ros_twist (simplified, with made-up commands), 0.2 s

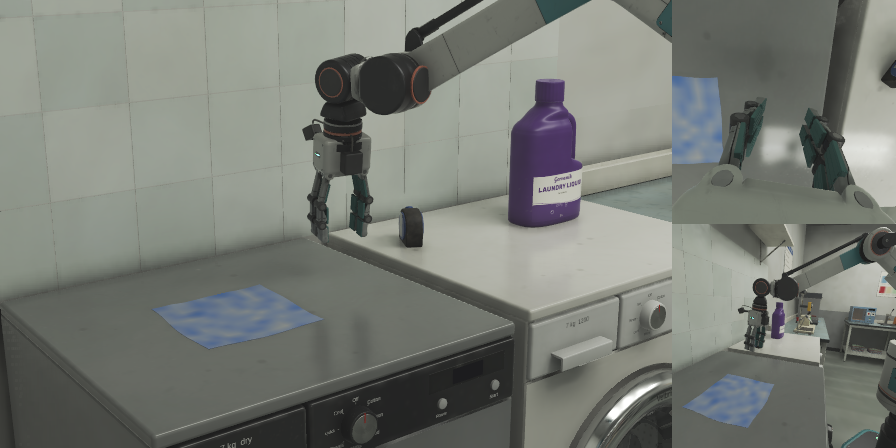R 741 -398 96, 6 -11 -99, -83 -56 1, 59. Camera 479 1189 552, 16 -95 -27, -99 -16 -1

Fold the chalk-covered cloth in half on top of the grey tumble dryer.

twist: {linear: {x: 0.108, y: 0.217, z: -0.030}, angular: {x: 0.21, y: 0.11, z: 0.29}}
gripper: {position: 0.059}
